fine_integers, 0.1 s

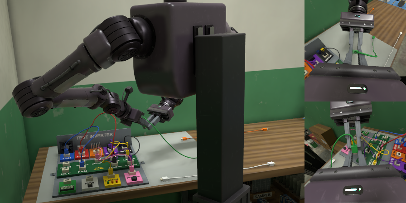R 338 -144 1015, 1 91 -42, 100 0 1, 17. L 337 -120 1036, 1 -82 -58, -100 0 -3, 17. Base. Camera -612 840 1442, 66 -71 -23, -74 -67 -5
33756,-14420,101483,-15228,-15266,-9796,1677,33669,-11999,103576,16413,-16681,8755,1685,0,0,0

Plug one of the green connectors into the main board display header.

33774,-14416,101483,-15241,-15251,-9797,2977,33664,-12006,103589,16414,-16682,8755,0,4,-3,0
